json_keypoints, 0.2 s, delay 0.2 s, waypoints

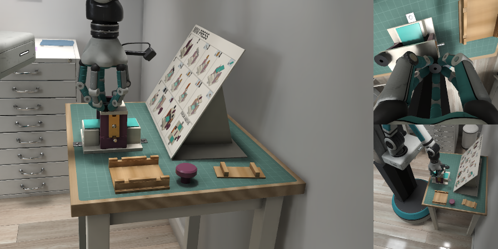R 398 7 123, 0 0 -100, -74 -67 0, 24, tips 0 -21 146, 19 -6 146, 11 16 146, -11 17 146, -20 -7 146. Base. Camera 593 -854 411, -1 94 -35, 100 3 7
{"arm": {"points": [398.2, 7.2, 243.1, 414.5, 22.0, 123.0, 381.6, -7.9, 123.1], "thumb": [0.0, -21.2, 145.6], "index": [19.1, -5.9, 145.8], "middle": [10.9, 15.9, 145.9], "ring": [-11.1, 16.9, 146.0], "little": [-20.3, -6.7, 146.1]}, "base": [0.0, 0.0, 0.000]}

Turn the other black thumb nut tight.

{"arm": {"points": [398.2, 7.9, 243.3, 406.9, 29.8, 123.3, 389.1, -14.6, 123.4], "thumb": [0.0, -22.5, 145.4], "index": [20.0, -6.9, 145.4], "middle": [12.1, 17.0, 145.7], "ring": [-12.4, 18.5, 145.8], "little": [-22.3, -7.3, 145.7]}, "base": [0.0, 0.3, 0.000]}
